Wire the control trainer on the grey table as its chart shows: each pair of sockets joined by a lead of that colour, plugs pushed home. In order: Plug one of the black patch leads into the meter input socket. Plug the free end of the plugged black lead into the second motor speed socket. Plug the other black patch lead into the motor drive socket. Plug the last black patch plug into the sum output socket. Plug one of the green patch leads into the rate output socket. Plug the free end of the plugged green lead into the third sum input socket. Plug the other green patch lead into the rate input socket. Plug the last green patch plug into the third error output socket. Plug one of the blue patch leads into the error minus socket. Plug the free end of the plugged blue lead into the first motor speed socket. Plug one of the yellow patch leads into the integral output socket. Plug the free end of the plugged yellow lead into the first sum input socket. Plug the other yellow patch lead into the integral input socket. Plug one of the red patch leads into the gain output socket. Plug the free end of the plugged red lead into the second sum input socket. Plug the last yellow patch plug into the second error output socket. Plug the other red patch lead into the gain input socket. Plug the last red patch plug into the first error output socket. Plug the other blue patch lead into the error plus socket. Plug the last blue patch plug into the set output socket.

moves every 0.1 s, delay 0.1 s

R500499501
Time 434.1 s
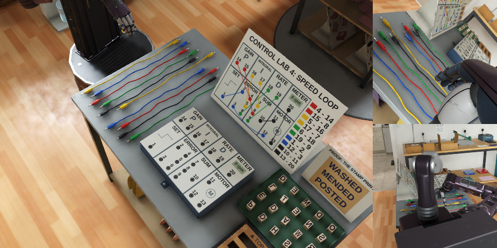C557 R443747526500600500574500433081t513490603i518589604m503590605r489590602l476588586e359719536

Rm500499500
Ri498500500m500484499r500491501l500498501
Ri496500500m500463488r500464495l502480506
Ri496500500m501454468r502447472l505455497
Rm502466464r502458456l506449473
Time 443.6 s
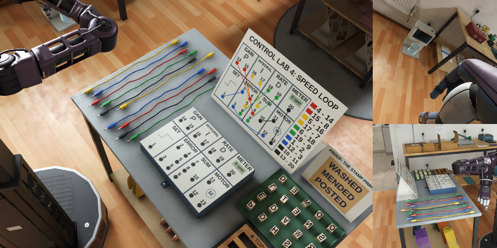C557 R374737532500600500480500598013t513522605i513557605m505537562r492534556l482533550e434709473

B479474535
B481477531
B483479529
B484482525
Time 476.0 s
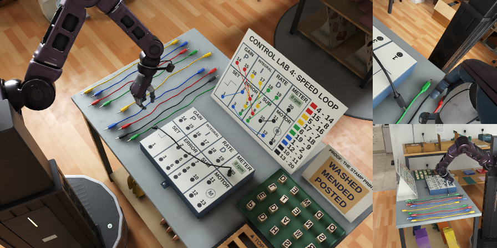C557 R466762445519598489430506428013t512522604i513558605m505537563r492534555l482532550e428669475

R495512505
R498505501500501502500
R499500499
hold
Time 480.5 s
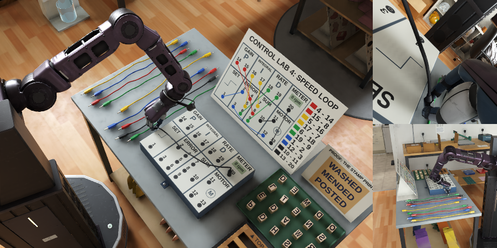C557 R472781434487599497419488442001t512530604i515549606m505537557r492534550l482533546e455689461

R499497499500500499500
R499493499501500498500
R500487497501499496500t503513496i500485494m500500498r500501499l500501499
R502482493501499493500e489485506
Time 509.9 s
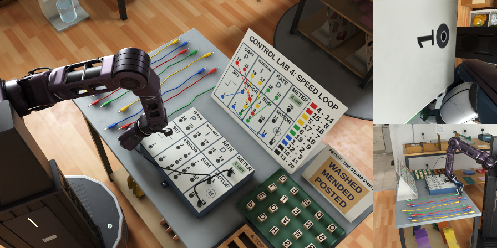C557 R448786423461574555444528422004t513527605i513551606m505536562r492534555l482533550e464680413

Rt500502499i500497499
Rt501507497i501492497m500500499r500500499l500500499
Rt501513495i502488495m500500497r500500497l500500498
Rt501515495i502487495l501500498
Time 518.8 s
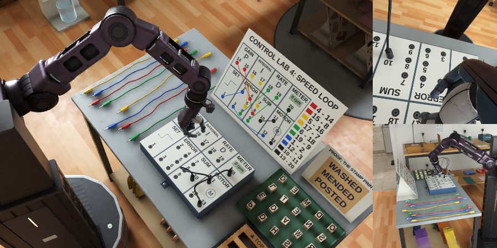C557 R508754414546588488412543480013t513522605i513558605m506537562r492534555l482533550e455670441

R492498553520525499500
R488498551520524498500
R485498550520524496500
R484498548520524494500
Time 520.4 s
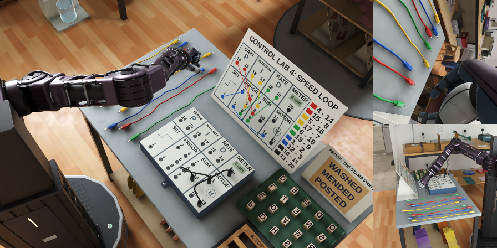C557 R516759483572569499490512599013t513522605i513558605m506537562r492534555l482533550e468697406

R534533517507508496500
R520528510
R509519506
R502509503
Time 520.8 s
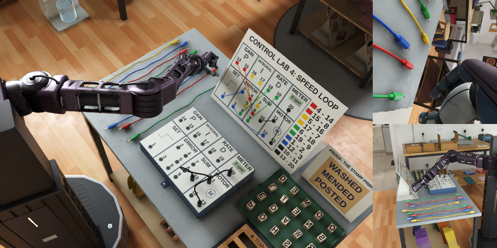C557 R529770488575566497500504600013t513522605i513558605m506537562r492534555l482533550e471710411

hold
hold
R500500501500500499500t500498500i500501500
R503505502500500498500t500496500i500503500
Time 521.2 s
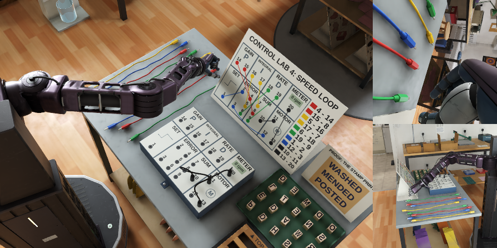C557 R530773488575566498500503600013t513522605i513558605m506537562r492534555l482533550e471712413

R507512503500499496500
R511521503500498494500t500498500
R512528504500498493500
R508527503500498494500
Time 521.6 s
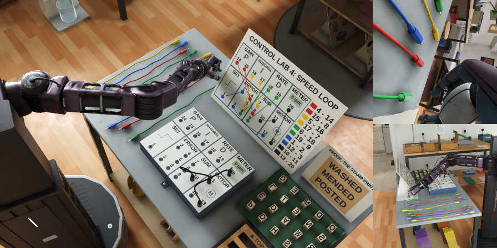C557 R533777489578562499499503600018t513518605i513560605m506537562r492534555l482533550e471718414

R503522502
R500514500
R498508500500500499500
R498503500
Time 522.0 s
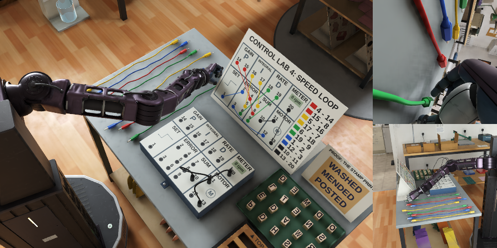C557 R536787490582558500497504600018t513518605i513561605m506537562r492534555l482533550e469728417

hold
hold
Rt500506500i501495500
hold
Rt500506500i501495500
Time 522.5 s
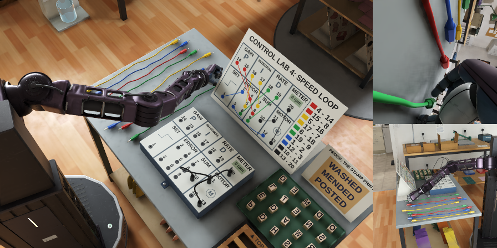C557 R536787490582557500498503600017t513519605i512560605m506537562r492534555l482533550e469730417

Rt500505500i501494500
Rt500504500i501494500
Rt500505500i501493500
Rt500505500i501491499
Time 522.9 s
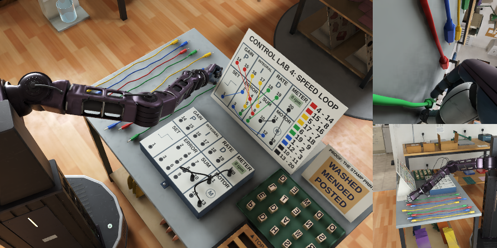C557 R535787490582557500497503600009t513526605i512558606m506537562r492534555l482533550e469730417

Rt500505500i501490499
Rt500501500i501492499
Rt501507498i502489497
Rt501513495i503483494m500500497r500500498l500500498
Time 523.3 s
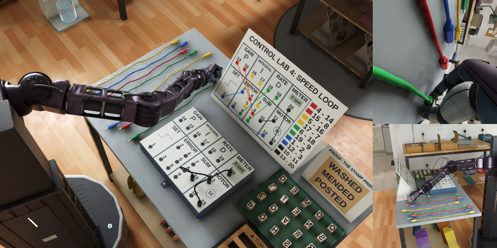C557 R535787491582557500497503600005t513529605i512556607m506537562r492534555l482533550e469730417

Rt502517493i504480493
Rm500500497r500500497l501500498
Rm500500497l501501498
Rt501513495r500500498
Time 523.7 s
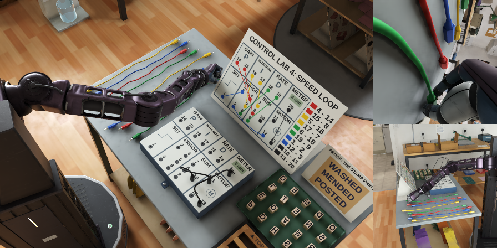C557 R536787490582557500497503600000t513533603i514553606m506537559r492534553l482533548e469730417

Rt501512495i502481493m500500497r500500498l500500498
Rr500500498l500500498
hold
Rt501513495m500500498r500500498l500500498
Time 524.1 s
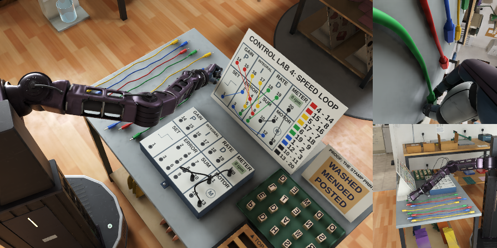C557 R535787490582557500497503600000t513533604i513552606m506537556r492534551l482533546e469730417

hold
R499500499i503483494m500500498r500501498l500501499
R498496499499500501500
R496491498498499501500t501512496i503484495m500501499l500501499
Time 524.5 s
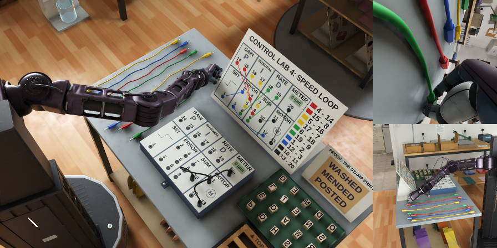C557 R535787490582557500497503600000t513533604i513552606m506537553r492534548l482534544e469730417

R492483498497497501500t500508497i502488496r500501499l500501499
R488477497495495502500t500504499i501493498
R483472495493493503500t500505498m500500501l500500501
R479470494491491504500t500508498i501492498r499501501
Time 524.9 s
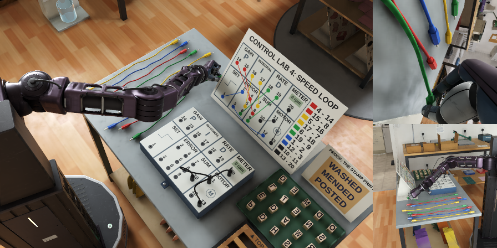C557 R532780489581559501492509599001t513531604i513551606m506538553r492535547l482535543e471720415

R477470493490489505500t500509497i501491497r499501500e497442504
R476471492489488505500t500510496i501489496e492439512
R476473492488488505500t500511496i502488496m500500499l500500499e486436522
R476476492487488505500t500512495i502487495
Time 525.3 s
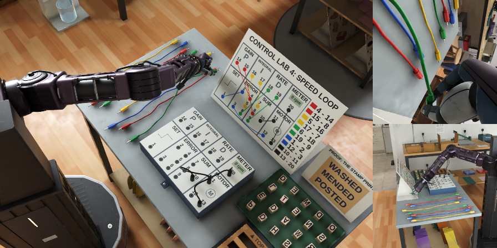C557 R523768486576565504476522595001t514531604i513551606m506538554r491536548l481535544e469697416

R476478491487487505500
R475479489486486506500t501512496
R474480486484484507500
R477482484482483507500
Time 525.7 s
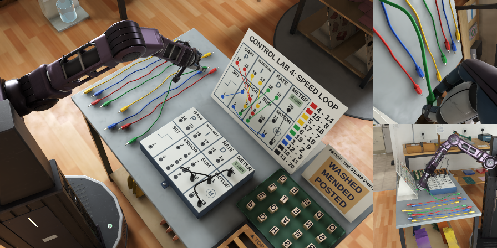C557 R513760482570572505456536582000t514532604i513551605m506538553r491536547l481535543e460673430

R482486483482483507500
R488488482483484506500
R493490482484485506500
R498492481484485506500
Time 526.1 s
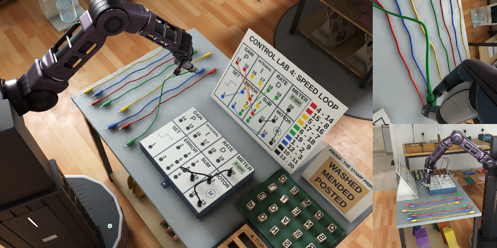C557 R506754475562579502436549559000t514532604i513551605m506538553r491536547l481535543e449664445

R501494480484486506500
R505496480485486504500
R509497479485485503500
R512498477485485502500t500510496i502489496r500500499
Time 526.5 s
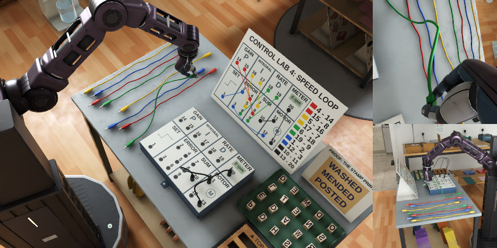C557 R507753467556583497422553533000t514532604i513551605m506538553r491536547l481535543e448665451

R514499476485485501500t499506498i501493498
R515500476485485499500t500505499i501494499m500500501
R516501474486484498500r500500501l501500501
R516501473487484497500m500500502r500499502
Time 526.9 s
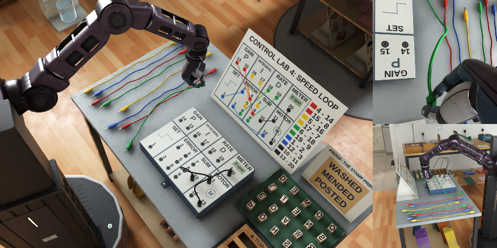C557 R514753455556582492418557499001t514531604i513552606m506538553r491536547l481535543e451672454

R516502472487484496500t500506498i501493498
R517502472486484496500l500500501
R517502471486484497500t500508497i501491497
R515501469486485498500t500509497i502490497m500500499r500501499
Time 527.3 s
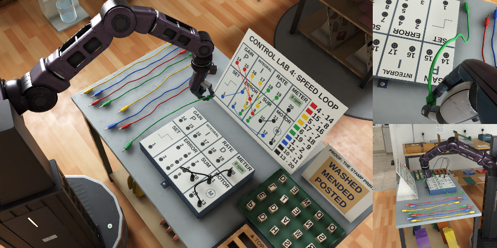C557 R521754443562578490423556469001t514531604i513552606m506538555r491535549l482535544e453676454

R513501466485485500500t500510496i502489496l500500499
R511501463484486502500t500511496i502488496
R510502461483486504500t500512495i502486495r500500499
R507503458482488506500m500500499
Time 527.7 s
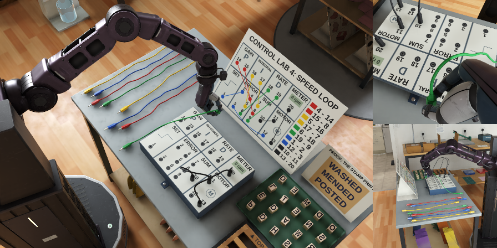C557 R526754430562577487430547446000t514532604i513551606m506538554r491536548l481535543e455679453

R505505456481490507500
R502507458482493508500
R500508462483495508500
R498510466485497508500t500510497i502488496
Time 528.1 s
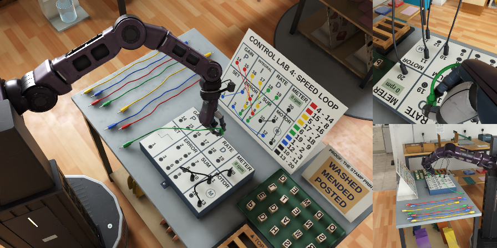C557 R528757412555580475435523428000t514532604i513551605m506538553r491536547l481535543e459686452

R498511470488499508500t500505499i502492498
R497511477491501506500t500504499i501493498m499500501
R497511484494502504500r500500501l501500501
R497509490496502503500t500506498m500500502
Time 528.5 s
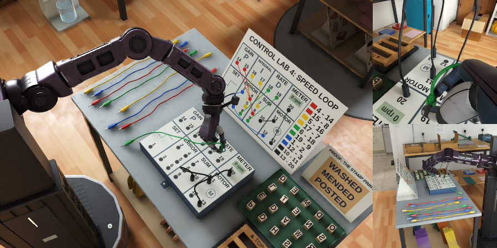C557 R527762400546580462434503425001t514531604i513551606m505538553r491536548l481535543e463697450

R497507495498502502500
R498505498
R498503499
R498501500
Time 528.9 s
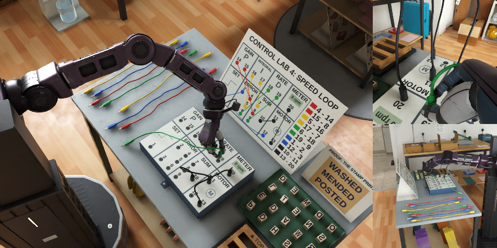C557 R526765398544580460432500426001t514531604i513551606m506538555r491536548l482535544e464700450

hold
hold
R499499501
hold
